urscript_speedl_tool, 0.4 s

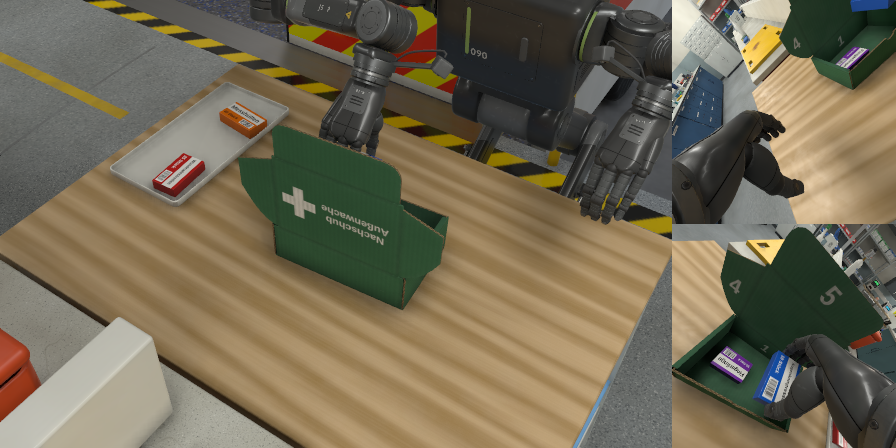R 31 797 923, -2 100 2, -48 0 -88, 79, tips 15 0 125, 21 94 125, 4 95 125, -12 94 121, -27 90 109. L 406 801 869, 1 100 0, 64 0 77, 81, tips 14 1 124, 21 -95 125, 4 -95 125, -12 -95 122, -28 -95 107. Base. Camera 953, 0 71 71, 100 0 0

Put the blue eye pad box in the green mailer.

speedl(in_tool([0.155, 0.054, 0.059, 0.00, 0.05, 0.04]), a=5) # right
rq_move(84) # right
set_thumb([0.000, 0.000, 0.000]) # right
set_index([0.000, 0.000, 0.000]) # right
set_middle([0.000, 0.000, 0.000]) # right
set_ring([0.000, 0.000, 0.000]) # right
set_little([0.000, 0.000, 0.000]) # right
speedl(in_tool([-0.001, 0.000, 0.000, 0.00, 0.00, 0.00]), a=5) # left
rq_move(41) # left
set_thumb([0.000, 0.000, 0.000]) # left
set_index([0.000, 0.000, 0.000]) # left
set_middle([0.000, 0.000, 0.000]) # left
set_ring([0.000, 0.000, 0.000]) # left
set_little([0.000, 0.000, 0.000]) # left
set_base([0.000, 0.000, 0.000])
